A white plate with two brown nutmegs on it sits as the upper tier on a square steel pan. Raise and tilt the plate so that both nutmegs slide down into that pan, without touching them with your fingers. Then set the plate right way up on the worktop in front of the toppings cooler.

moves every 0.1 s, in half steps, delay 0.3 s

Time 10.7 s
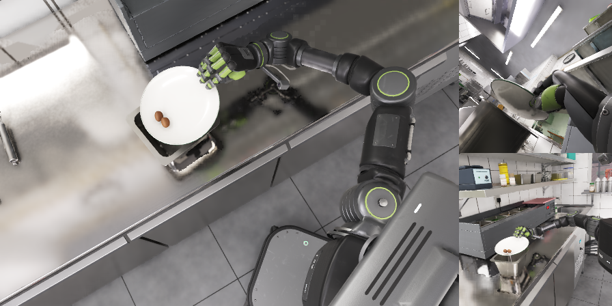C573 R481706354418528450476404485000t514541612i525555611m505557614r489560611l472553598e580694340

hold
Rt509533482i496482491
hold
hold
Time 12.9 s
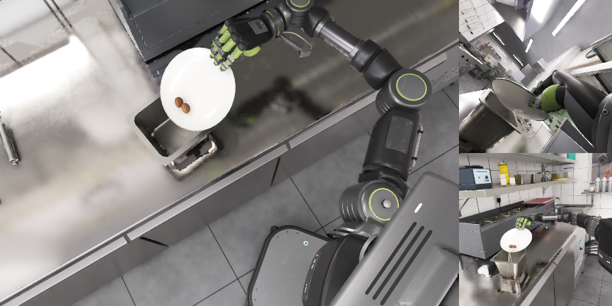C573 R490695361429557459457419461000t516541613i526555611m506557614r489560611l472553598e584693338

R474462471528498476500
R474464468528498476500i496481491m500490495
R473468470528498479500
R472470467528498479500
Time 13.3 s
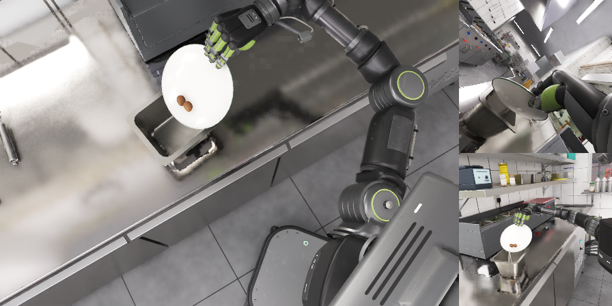C573 R487688358441575471446436445000t516541613i526555611m506557614r489560611l472553598e581690339

R471472466529498477500
R472474464529498477500e449476505
R470474463529498477500
R470478463529498477500
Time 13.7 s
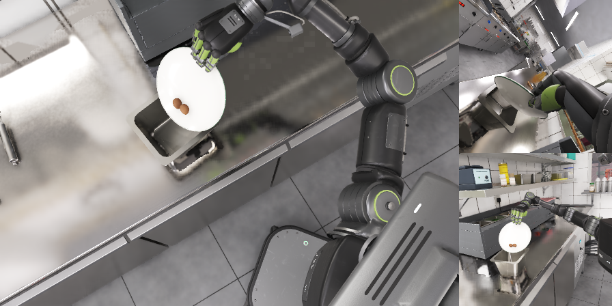C573 R482683353455588487438459434000t516541613i524554611m507556614r489559611l472553598e573686341

R469478462529498477500
R470482463527498477500
R473484465526498479500
R477488471523498482500
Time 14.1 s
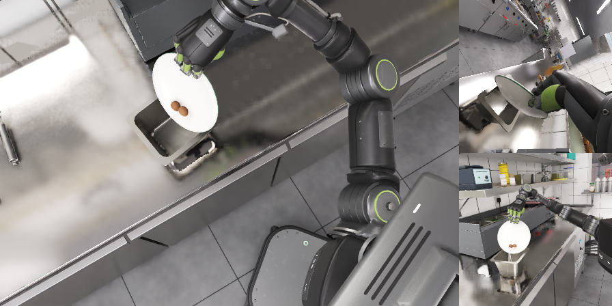C573 R476678347471596505434484427000t516541613i524554611m507556614r489559611l472553598e563680341

R484492478517498488500
R491492486510498493500
R497494490
R499496494503500500500
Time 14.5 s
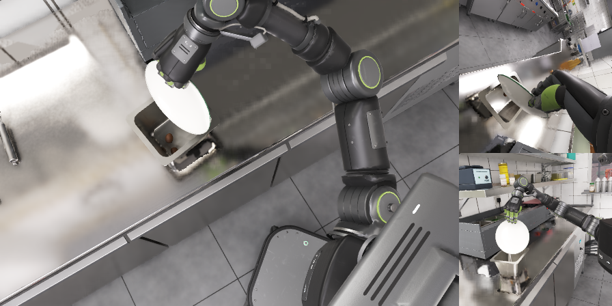C573 R471676341486596522434508425000t516541613i524554611m507556614r489558611l472553598e552673339

hold
hold
R502496497
hold
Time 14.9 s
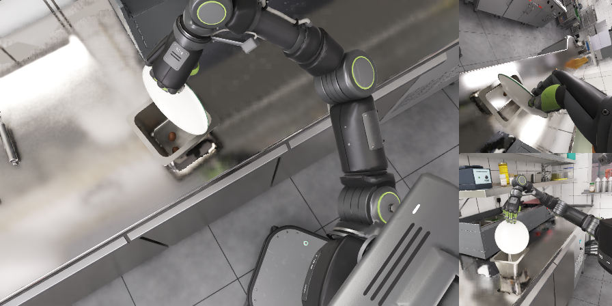C573 R469676340489596527435514425000t516541613i524554611m507556614r489558611l472553598e550671338

Rt507532483m499491496
R504496495
hold
hold
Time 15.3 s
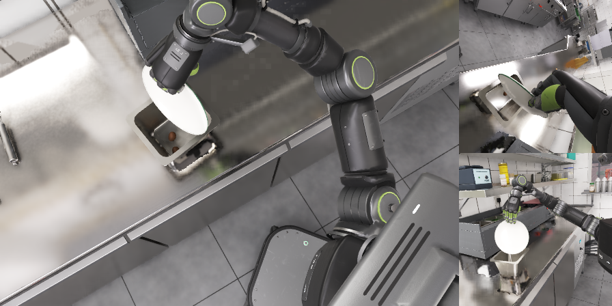C573 R469676340489596527435514425000t516541613i524554611m507556614r489558611l472553598e550671338

hold
R507492500498502503500
R515486506494504505500
R531480515489506512500
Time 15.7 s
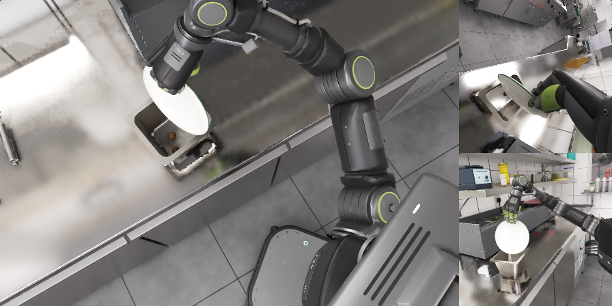C573 R470676339489596527435514425000t516541613i524554611m508556614r489558611l472553598e550671338

R547480525484510518500
R565484536479514524500
R578492546477516528500
R589506551474516528500
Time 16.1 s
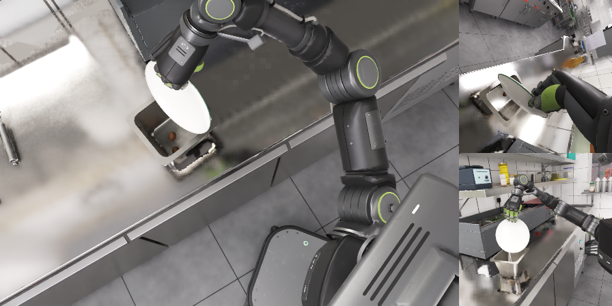C573 R472674341486596524433509426000t516541613i524554611m508556614r489558611l472553598e553672339

R594518555474516528500
R593528552474514528500
R592534551475516527500
R590546550475516527500e590556462
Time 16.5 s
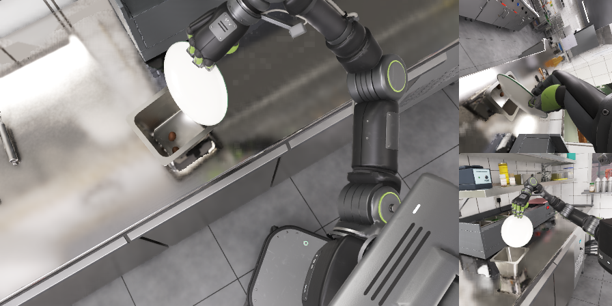C573 R487673350470595511426485434000t516541613i524554611m508556614r489558611l472553598e570682341

R589554548475516527500
R587562547478514526500
R584568545478514526500
R578574543477514525500
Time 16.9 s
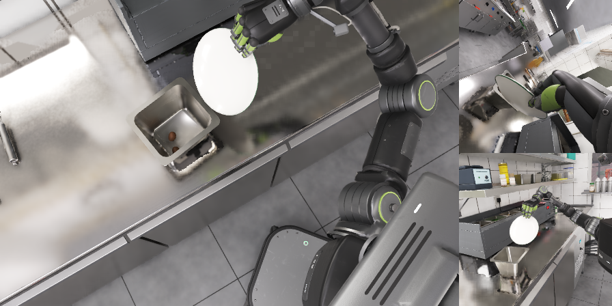C573 R505680360453588499425460447000t516541613i524554611m508556614r489558611l472553598e589694336

R571578538475514527500
R565582533477514525500
R560586527475516527500
R549586521477514525500
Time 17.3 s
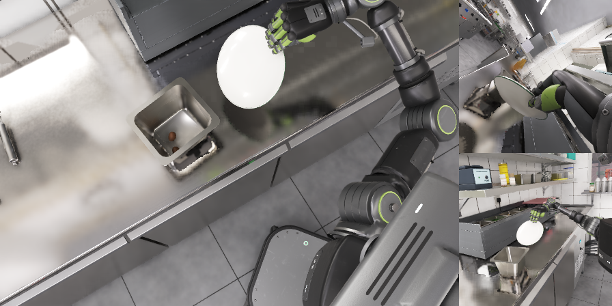C573 R521694370437577492430439463000t516540613i524554611m508556614r489558611l472553598e602704326

R540584517481514523500
R527576510485510516500
R519564504490506510500
R512552501494502501500
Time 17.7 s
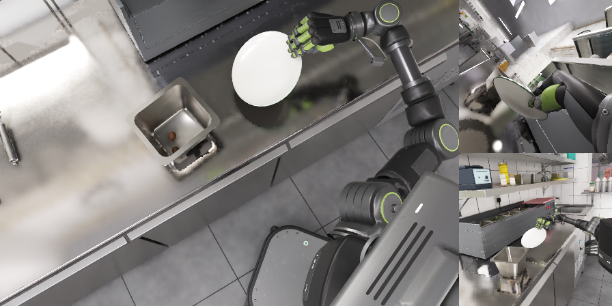C573 R533711376423563487440423482000t516540613i524554611m508556614r489559611l472553598e606714318

R508544499i497482491m498491495
R506540499501500496500
R506538499501500496500
R506534499502500494500
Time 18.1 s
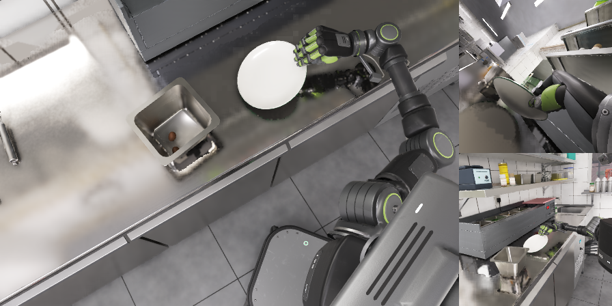C573 R538725378418556487445417491000t516540613i524554611m508556614r489559611l472553598e605719315

R506530499
R503522500501500496500
R501514498
hold
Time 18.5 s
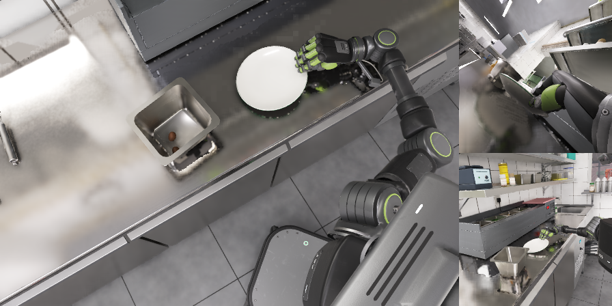C573 R539733378420558487443419490000t516540613i525553610m508556614r489558611l472553598e604720316

hold
R498498499500500497500
hold
hold
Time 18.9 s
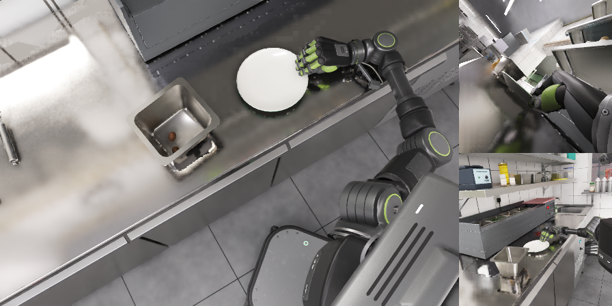C573 R540737378421559487441420490000t516540613i525553610m508556614r489558611l472553598e604720316

R498502499
R498506499
R498510499
R497510498
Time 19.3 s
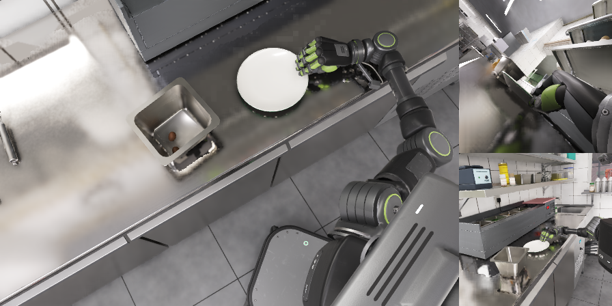C573 R540736378421560487441420490000t516540613i525553610m508556614r489558611l472553598e604720316

R497510498
R498512499
R498512499t509533483i497484492m498490495r500497499
R498498499
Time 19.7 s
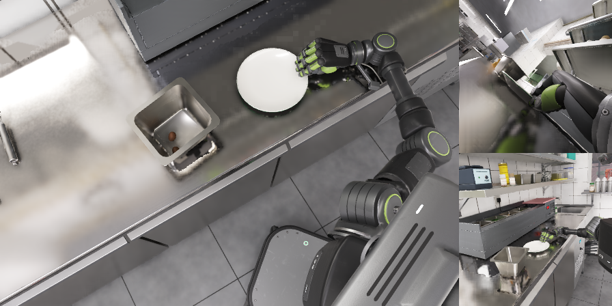C573 R540738378421560487441420490000t516540613i525553610m508556614r489558611l472553598e603720316

hold
hold
hold
hold
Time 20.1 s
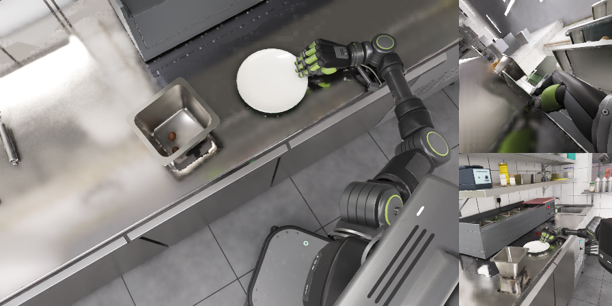C573 R540739378420559488442420490000t516540613i525553610m508556614r489559611l472553598e603721316

hold
R497500500499500494500t505521492i498490496m498494497r500498499
R496498499500502490500t501504499i500498499m500499499r500499500
R494498498503502480500t500499500i500501500m500501500r500501500l500501500
R494498498503500472500t500499499i501501500m501502500r500502500l500502500
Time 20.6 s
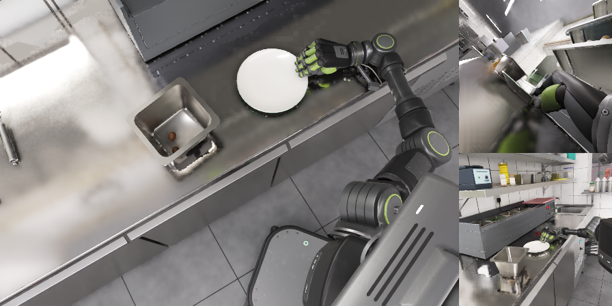C573 R540739378421560487441420490000t516540613i524553610m508556614r489558611l472553598e603720316

R491498498505500464500t501498499i500501500m500502500r500503500l500503501
R490498497506500462500t501497500i500502501m500502500r500503500l500503501
R486494495507500460500t501493500i500510503m500508501r500508500l500509501
R485492496507500460500t501486500i501518503m501516501r500514500l500513501
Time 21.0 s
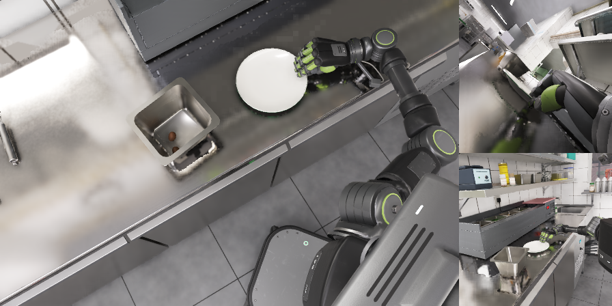C573 R540738378430570489430429489002t516538613i524555611m508558614r489560611l472553598e606717316

R482488497506500462500t501479499i500520502m499520500r500516501l499520500
R485486496505500466500t500473499i500520501m499517500r500518501l498522498
R491484496504500478500t500473498i500519499m498516500r499517501l500520497
R498482499502500487500t499482500i500518498m499516500r499517500l501517495
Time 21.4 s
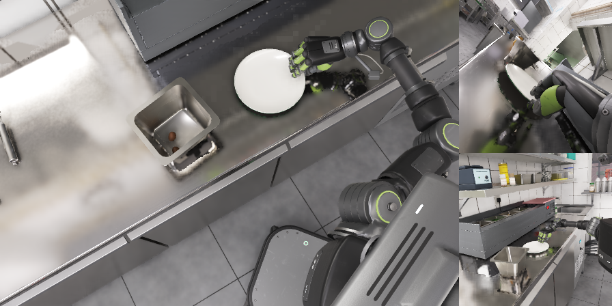C573 R538738378452587492414451486021t517531613i525566613m508569614r489570611l472563600e609709317

R509476502t499487501i500518497m499517500r499518498l501516494
R517470500i500516496m500514499r500513498
R522454501m500510500
R522442501l499506497
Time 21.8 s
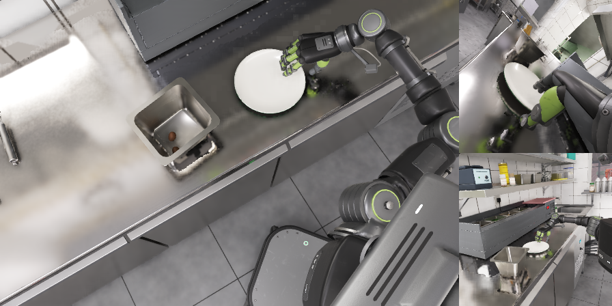C573 R537735378465594494408465486070t517503612i525588613m507590615r489592612l471586596e609703319

R519440502
R513448502
R506468499
hold
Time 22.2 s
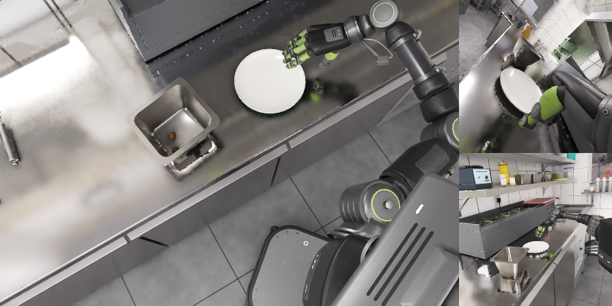C573 R541726378465594494408465486083t516498613i525599610m507602614r489602610l471595592e610701318

hold
hold
hold
hold
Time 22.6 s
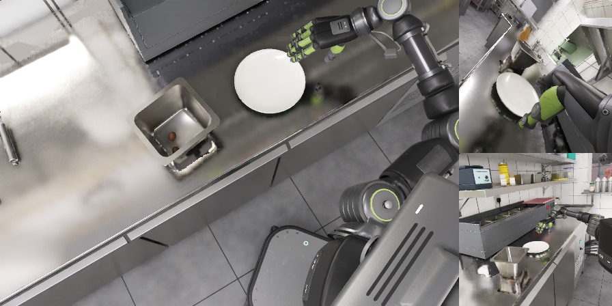C573 R543720378465594494408465486083t516498613i525599610m507603614r489602610l471597591e610700318

R494500501
hold
R494500501
hold
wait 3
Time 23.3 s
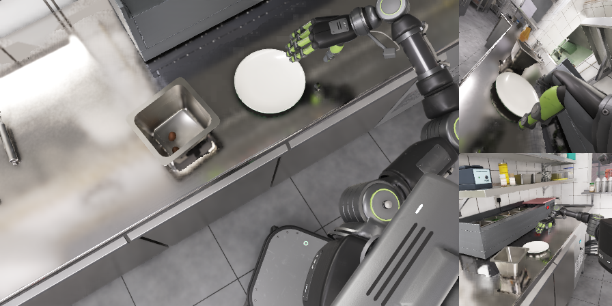C573 R542720379465594494408465486083t516498613i525599610m507603614r489602610l471597591e610700319

hold
hold
hold
hold
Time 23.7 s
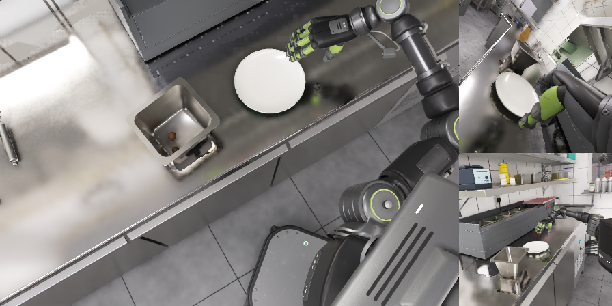C573 R542720379465594494408465486083t516498613i525599610m507603614r489602610l471597591e610700319

hold
hold
hold
hold
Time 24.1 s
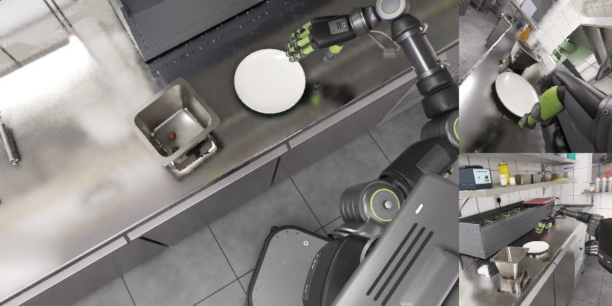C573 R542720379465594494408465486083t516498613i525599610m507603614r489602610l471597591e610700319

done
